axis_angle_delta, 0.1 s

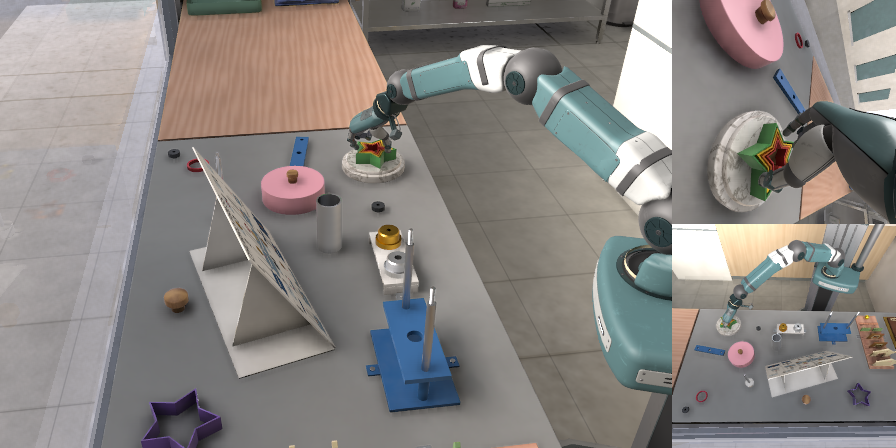R 631 -511 68, -14 -41 -90, 99 -15 -9, 45, tips 15 5 124, 15 88 125, 6 43 74. Base. Camera 387 964 873, 18 -80 -57, -98 -22 -1

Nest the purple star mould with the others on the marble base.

position: 0.0 0.2 4.4; gripper: 5.0; thumb: 0.0 -0.5 0.0; index: 0.0 0.5 0.0; middle: 0.0 0.0 0.0
base: 0.0 0.0 0.0
